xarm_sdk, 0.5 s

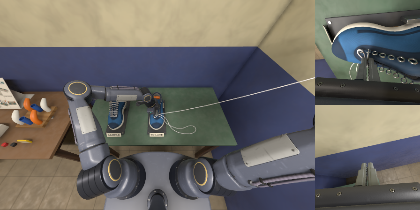R 340 -601 608, -9 -64 -77, -99 14 0, 3. L 458 5 127, 0 -30 -95, 99 -16 5, 4. Base. Head 0 54. Camera 46 -1 803, 59 0 -81, 0 -100 0
right.set_servo_cartesian([339.7, -600.8, 607.6, -179.9, -39.9, -98.0])
right.set_gripper_position(21)
left.set_servo_cartesian([457.9, 4.5, 126.6, 176.9, 17.2, 80.0])
left.set_gripper_position(30)
base.move(0.0, 0.0, 0.0)
head.move(0.0, 54.0)

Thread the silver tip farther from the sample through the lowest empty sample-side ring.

right.set_servo_cartesian([339.7, -600.7, 607.7, -179.9, -39.9, -98.0])
right.set_gripper_position(0)
left.set_servo_cartesian([460.4, 14.8, 122.7, 178.7, 14.2, 83.9])
left.set_gripper_position(0)
